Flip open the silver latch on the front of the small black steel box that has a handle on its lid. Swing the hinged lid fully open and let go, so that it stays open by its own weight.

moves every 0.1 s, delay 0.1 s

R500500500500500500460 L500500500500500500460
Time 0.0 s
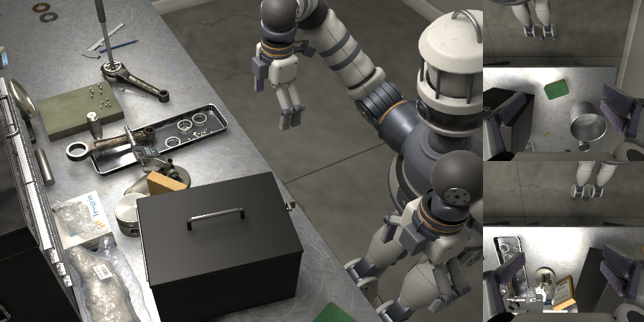C548 R518672446500600500545500411120e539647501 L570672349500600500545500411120e626648332

R499502498497502500460 L497500504500500501460
R497505494491505499460 L492501511501501504460
R496509491486507498500 L487502517501502506500
R495510488483508498460e491519519 L484502521501502507460
R495510487482509498460e488524520 L483502521501502507460e493500502
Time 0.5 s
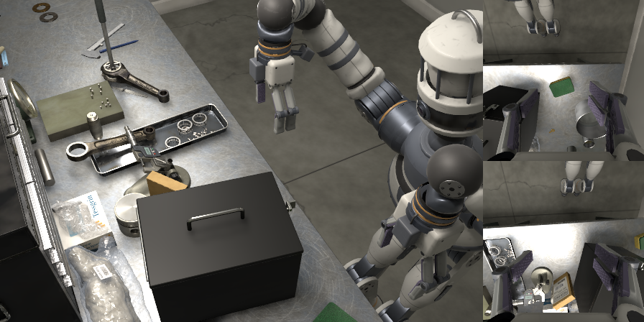C548 R517675443501599487539488409090e539649505 L566673353494600501544503410080e626647332

R494510488482509499460e488527521 L483502521502502507460e490503499
R494510488482510499460e491527521 L483502521502502508460e490504499
R494510488482509498460e492528520 L483502522502502508460e492501501
R495510488482509498460e494528520 L483502522502503508462e491501502
R494510488482509498468e496528520 L483502521502502507500e489503501
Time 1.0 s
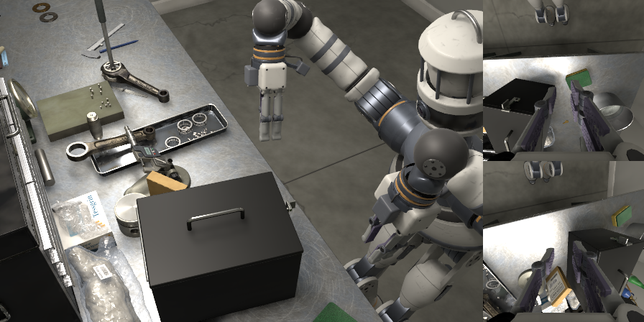C548 R515680437500591459524460412029e533662514 L558674364482598503540510409014e621648333

R494511488482510498500e498528520 L484503521502502507500e488504500
R493510488482510498500 L484502522502502507500e488504501
R494509488482509499500 L484501522502503508500e488504501
R494510488482509498500 L483503521501502508500e487505501
R494510488482509498500 L483502521502502508500
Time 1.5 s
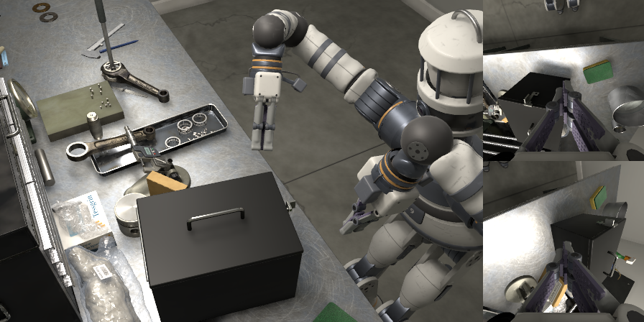C548 R512685431493575434509434425000e533675524 L549675374471595506535517408000e615649334

R494510488482509498500 L484502521502502507500
R494510489482509499500 L484502521502502507500e487504503
R494510489482509499500 L484502521501502507500e485506503
R494509489483509499500 L484502520502502507500e487505503
R495509489484508498500 L485502519502502507500
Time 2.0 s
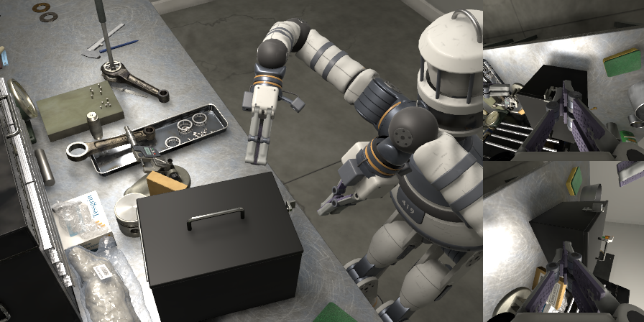C548 R509690425483552416496415448000e537684532 L541676385460591509530522407000e609650336

R496507492487507499500 L488501516501502506500
R497506494490505499500 L491501511501501504500
L495500506501501503500
L498500502
hold
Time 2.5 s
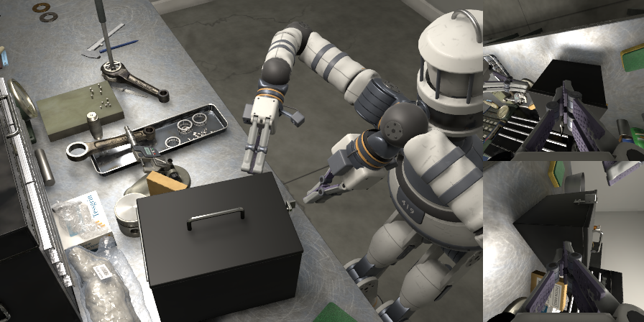C548 R507692422477538410490407464000e539689536 L536676391453588512526526407000e606650338

hold
R500500499 L500501500
R501500497499500500500 L497506500
R502500494 L493512501
R502500491 L490516502499500500500
R502499490 L490516503
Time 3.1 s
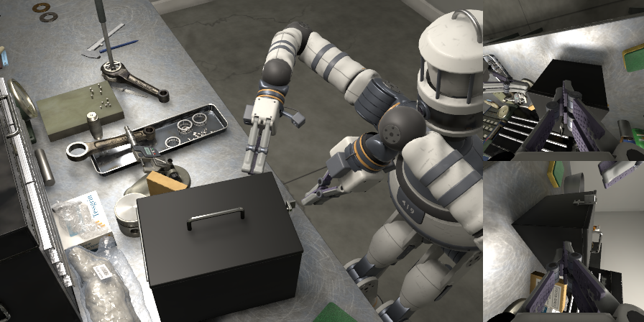C548 R508692421476537410490407464000e539689535 L535679391453587512525526407000e605651337

R502499491 L493511504
R502499493 L496506505
R501500496 L498503506
L498502506
L498501507
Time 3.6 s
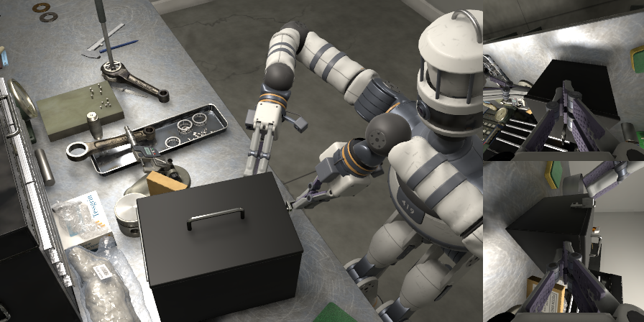C548 R509692417477537410490407464000e536687533 L532683393453588511525525407000e603652339

R500500500 L497502510e493501505
L497503512
L496506514
L497508510
L498511509
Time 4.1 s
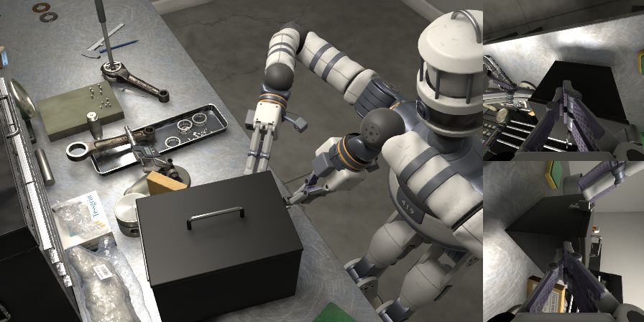C548 R508692417476537410490407464000e536687533 L530685397453588511526525407000e600652341

L498514507
L498515506
R500500500 L499513504
R499499502 L500509502
R498498507 L501503500
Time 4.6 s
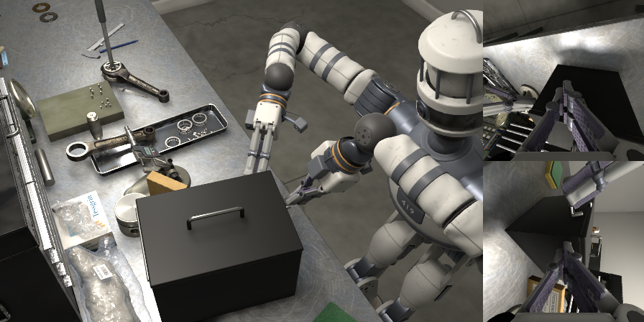C548 R508692417477537410490407464000e536687533 L529691401453587511526525407000e598652342

R497496512 L502496499
R498495511 L504483497e503497500
R499494506499500501500 L505471494500499500514e506494501
R501492502497500501500 L502463490498499502500e508490504
R502490500494500502500 L496461485496499506529e509489506
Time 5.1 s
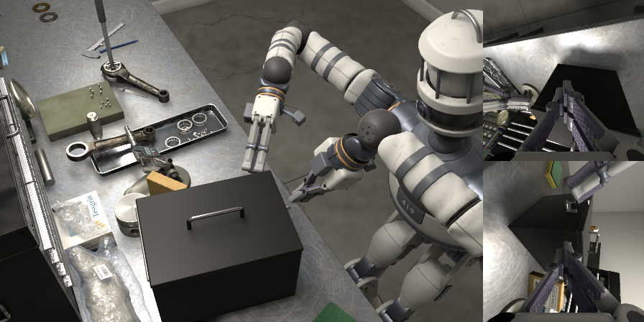C548 R508690421476537410491407465000e539688535 L531686400453587511526526407000e599651342

R503487499492500502500 L487461481492498510500e509488507
R502487498492500502500 L479466478489497514536e507490507
R502485498490500503500 L471477479488497516500
R502486498489500503500 L465490481488497516500
R503486497489500503500 L459500484489497515500
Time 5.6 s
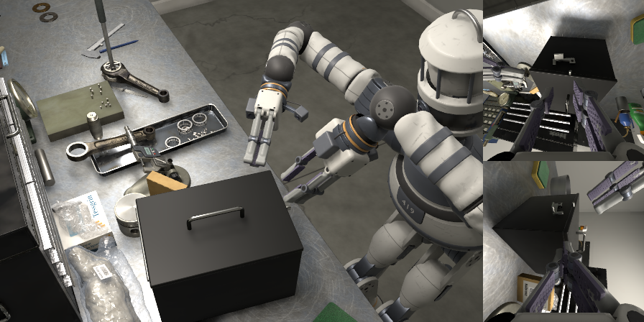C548 R509683420475522406495402479000e541690537 L522669389437577496525516405036e602646345

R502487497490500503500 L457505486489497515500e488504506
R502490498493500502500 L462507489491498512500e487506505
R502493499495499501500 L471506493494499509500e489505505
R501496500 L484503497497499506500e494503503
hold
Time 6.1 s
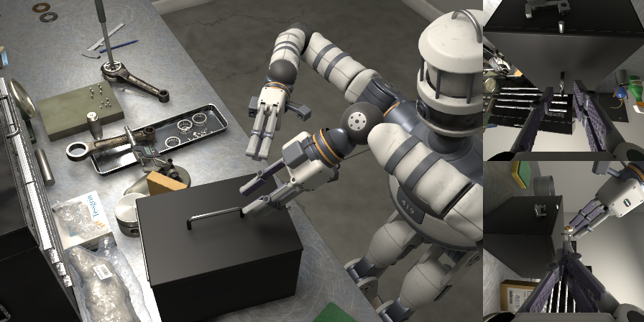C548 R510678419475510404498400491000e541691538 L506671384425564484526507404036e598648348

hold
hold
hold
L496504500500500500491
R499501501 L492507500
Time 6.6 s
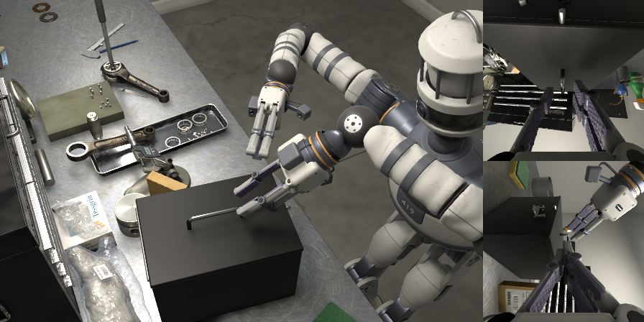C548 R510678420475509404498400492000e541691538 L504671383423561483527507404036e597648348

R499501502 L488510499
R499500502 L487510499
R499500502500499501500 L488510500
L492507500
L495504500
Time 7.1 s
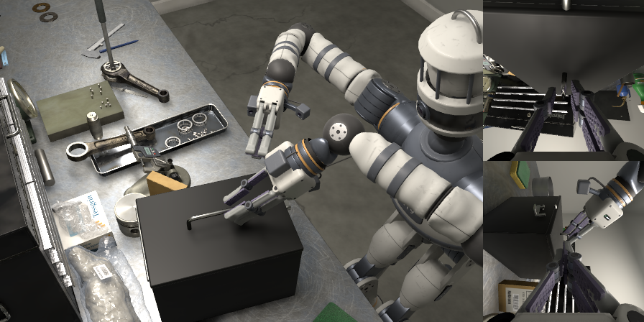C548 R509678420476509403498400492000e542692538 L499675383423562483527507404027e594650349

hold
L500500500
L501500500500499500473
hold
L500500500
hold
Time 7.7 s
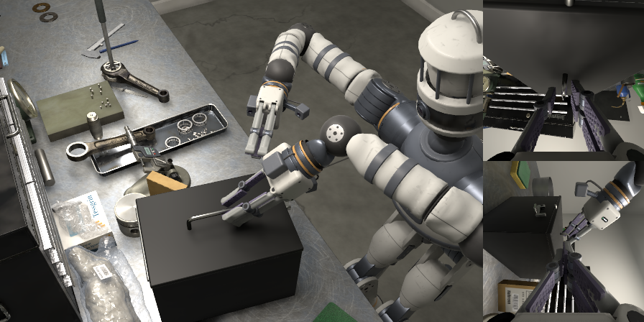C548 R509678420476509403499400492000e542692538 L498676383423561482528507404027e593650350

hold
hold
L500499500
L499496500501499498500
L498492500502499495500
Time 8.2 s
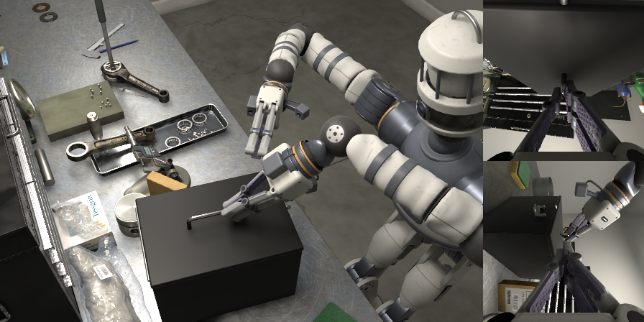C548 R509678420476509403499400492000e542692538 L498676383423562483527506404008e593651350

L496487499503499492500
L495484499503499491500
L493481498503498490500
R500500499 L492480498503498490500
R500499491 L491481498503498492500
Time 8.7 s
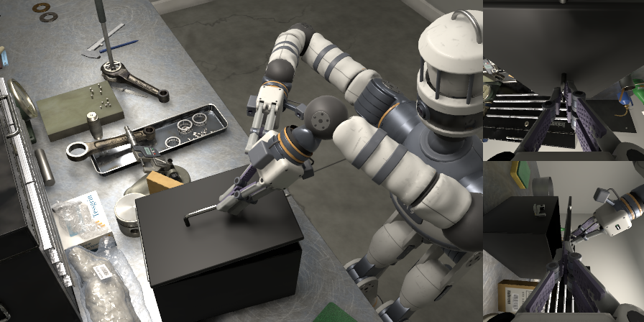C548 R509678420476509403499400492000e542692538 L496669382438577487527506404008e587651361

R500498481 L492484498502498494500
R500497470 L495489499501498498500
R500496466
R500494469
R499493479
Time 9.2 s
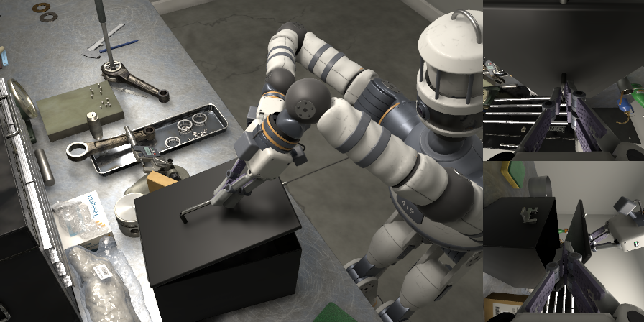C548 R509676407476509403499400491000e533685528 L494665382444582488529506404008e582652371

R498493490 L499497499
R499494497
R499495500
R500497500
hold
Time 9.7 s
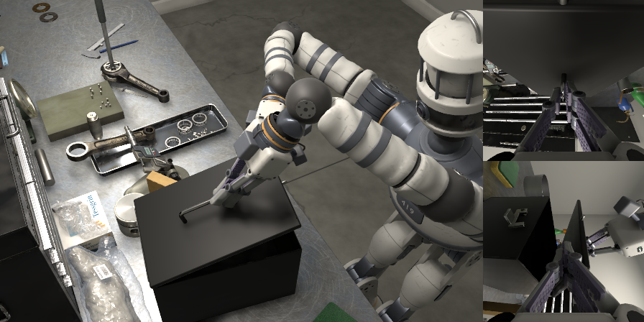C548 R509674404476509403498400491000e531683526 L494665382443581488529506404008e582652371

hold
L500499500500499501531
hold
hold
hold
hold
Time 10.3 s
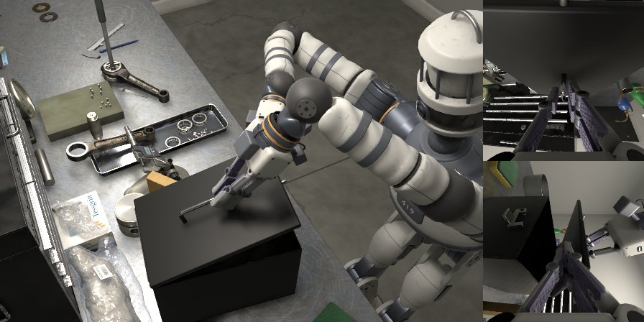C548 R509674404476508403498400492000e531683526 L494664382443581488529506405028e582651371

hold
L501499500
L506492501
R500499501 L511484501501499501500
R499499502500499500500 L515480499501498502500
L516481494501497502500
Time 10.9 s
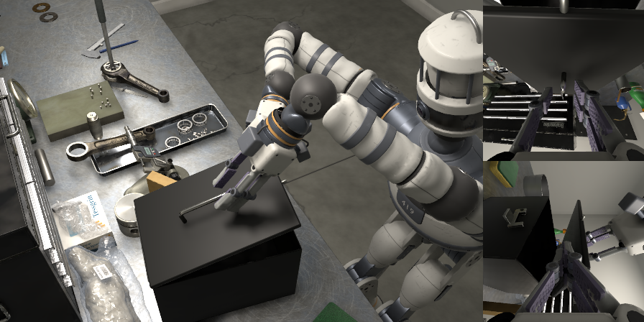C548 R509674404476509403498400492000e531683526 L496662382442581487530507405039e584650371

L519483481502498502500e516492475
R499500501 L523486468503499503500e521495459
R499499500 L527488456504500504500
R499497500 L529491452504500504500
R498491499499501500500 L530492450504501504500
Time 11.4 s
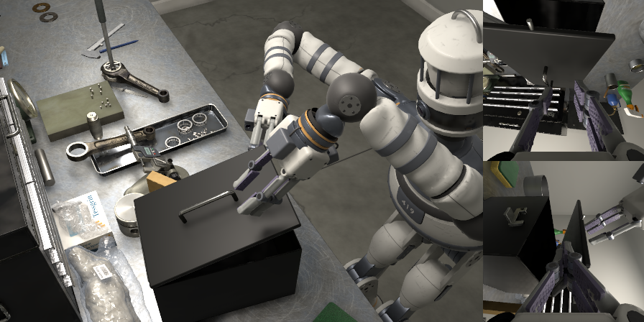C548 R508674405477508403498400492000e532683526 L506654371438578489532512406039e594646356

R497486497498502500500 L531494451503501504510e532508455
R495479495497504501500 L530496455503501504500
R493474494497506501500 L529499461503500503529
R489469492496507502500 L530503465503500502500
R485465490495508502500 L533506468503500502540
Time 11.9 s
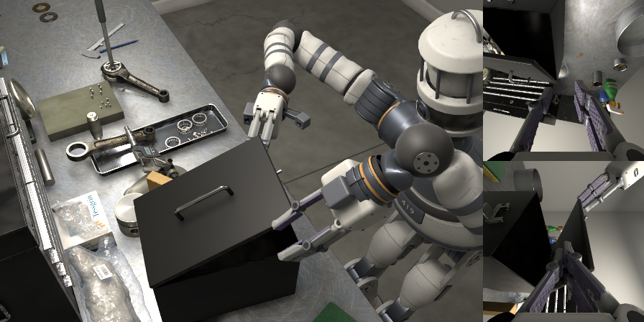C548 R506667404472506404498400495000e530680524 L521651349432573493530520407045e611650335

R480463487495509502500 L534508471503500503522e532519472
R476463486495510502500 L533509474503500503523e530521475
R470466484495510503500 L530509478e525521480
R466469483494510503500 L525508482502500501523e518520484
R462473482494511503500 L517506488
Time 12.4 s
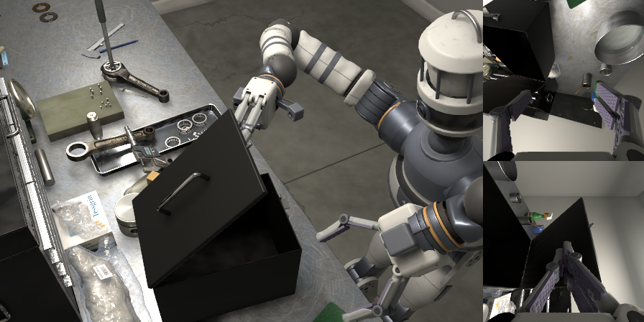C548 R494648396457497410502400503000e525672510 L539655335428569497528525408110e629661321

R459477481494511503500 L509503492
R456484482495511504500 L503502497
R453489482495511504500e486508463
R453495483495511504500e483520461
R456500485495510504500e484526462 Le498500500
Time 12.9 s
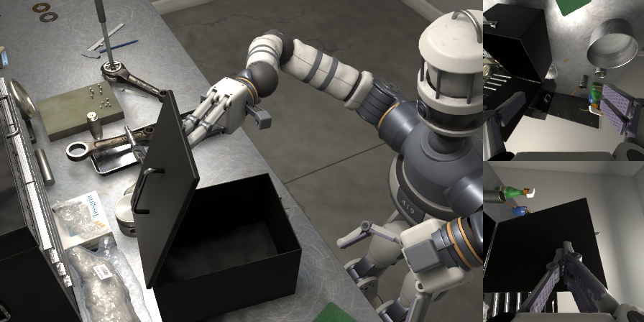C548 R476638388443487419508401510000e521671496 L542656332427569497528526408120e630663319

R460505488496510503500e487528464
R464508490496508503500e491525470
R470511492498506502500e494520476
R475511494499503501500e497514484
R481509495
